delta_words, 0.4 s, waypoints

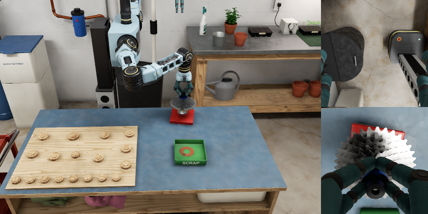R 126 868 1393, 0 100 -1, 100 0 2, 0, tips 19 -5 130, 19 8 130, -19 19 131, -19 -17 130. L 135 634 2154, 0 100 0, -1 0 -100, 112, tips 19 66 131, 19 -66 131, -19 -66 131, -19 66 131. Base. Camera 1031, 0 57 82, 100 0 0

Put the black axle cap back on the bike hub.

R right 2 up 5 tipaway 1t500502499i500496498m500493499r500505500 L right 2 near 2 tipaway 0 B500500500
